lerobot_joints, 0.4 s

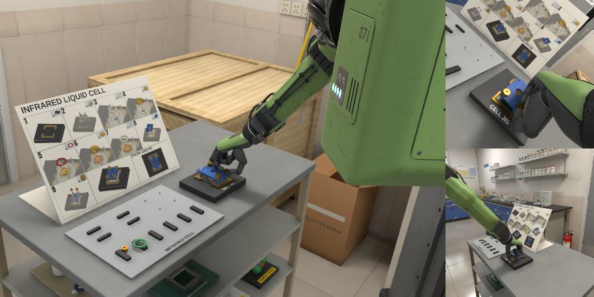R joints -47 62 55 15 86, 154 -675 45, 0 0 -100, 86 -51 0, 6, tips 19 32 105, 18 62 107, 6 45 69, -10 41 62. Torso joints 895. Base. Camera 320 457 658, -12 -90 -42, -99 10 7
{"j1.pos": -47.0, "j2.pos": 62.0, "j3.pos": 54.8, "j4.pos": 14.9, "j5.pos": 85.5, "grip.pos": 7, "thumb_x.pos": 19.1, "thumb_y.pos": 32.2, "thumb_z.pos": 105.5, "index_x.pos": 17.9, "index_y.pos": 62.3, "index_z.pos": 107.5, "middle_x.pos": 6.4, "middle_y.pos": 44.7, "middle_z.pos": 69.5, "ring_x.pos": -10.0, "ring_y.pos": 41.3, "ring_z.pos": 62.1, "t1.pos": 894.7, "forward.pos": 0.0, "left.pos": 0.0, "turn_left.pos": 0.0}

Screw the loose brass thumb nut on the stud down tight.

{"j1.pos": -47.0, "j2.pos": 62.0, "j3.pos": 54.9, "j4.pos": 14.9, "j5.pos": 85.6, "grip.pos": 2, "thumb_x.pos": 7.0, "thumb_y.pos": 35.3, "thumb_z.pos": 105.5, "index_x.pos": 28.4, "index_y.pos": 58.0, "index_z.pos": 107.7, "middle_x.pos": 6.4, "middle_y.pos": 44.7, "middle_z.pos": 68.7, "ring_x.pos": -10.0, "ring_y.pos": 41.3, "ring_z.pos": 62.2, "t1.pos": 894.7, "forward.pos": 0.0, "left.pos": 0.0, "turn_left.pos": 0.0}
